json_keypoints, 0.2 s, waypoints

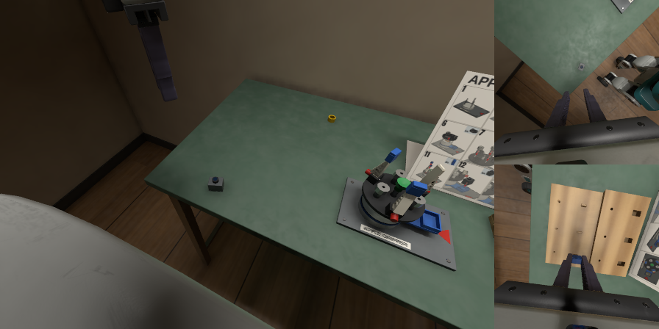R 495 -581 68, 1 0 -100, 100 1 1, 22. L 400 329 306, 0 0 -100, -61 -79 0, 36. Base. Camera 140 34 511, 59 29 -76, 44 -90 0
{"right": {"points": [494.6, -581.4, 188.1, 474.4, -581.7, 68.0, 516.6, -581.2, 68.3]}, "left": {"points": [400.2, 328.9, 426.5, 383.4, 306.8, 306.5, 417.2, 350.9, 306.5]}, "base": [0.0, 0.0, 0.000]}

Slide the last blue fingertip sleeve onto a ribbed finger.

{"right": {"points": [501.1, -546.9, 216.1, 491.1, -548.0, 96.2, 511.0, -546.9, 96.1]}, "left": {"points": [400.2, 329.0, 426.4, 383.4, 306.9, 306.5, 417.2, 351.0, 306.4]}}
